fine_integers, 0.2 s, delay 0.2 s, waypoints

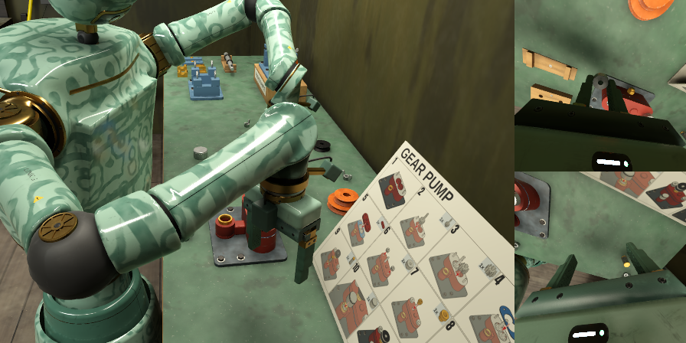R 514 -227 152, 0 0 -100, 84 -55 0, 90. L 450 138 109, 0 1 -100, 55 -84 -1, 26. Base. Camera 587 -750 607, -18 85 -50, 97 23 4
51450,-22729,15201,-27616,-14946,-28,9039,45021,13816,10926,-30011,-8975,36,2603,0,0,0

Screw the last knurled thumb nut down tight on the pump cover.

51445,-22707,15206,-27692,-14808,-32,9039,41407,7720,10884,-29840,-9646,113,0,-21,-6,-6
